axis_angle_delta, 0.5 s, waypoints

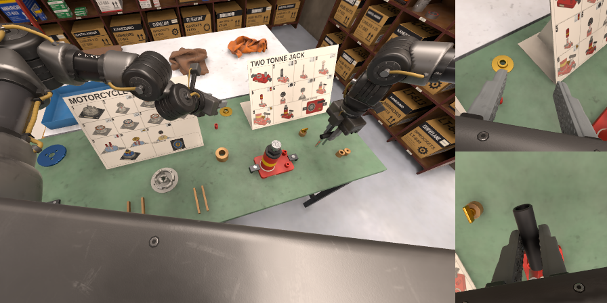R 533 -329 153, 0 -1 -100, -92 -39 0, 18. L 570 95 244, 73 -35 -59, -44 -90 -1, 54. Base. Camera 117 7 669, 51 5 -86, 11 -99 0

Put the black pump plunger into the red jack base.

right position: -2.1 13.4 -1.1; rotation: 0.71 0.17 -0.68 0.7; gripper: 0.0
left position: 0.0 0.0 0.0
base: 0.0 0.0 0.0
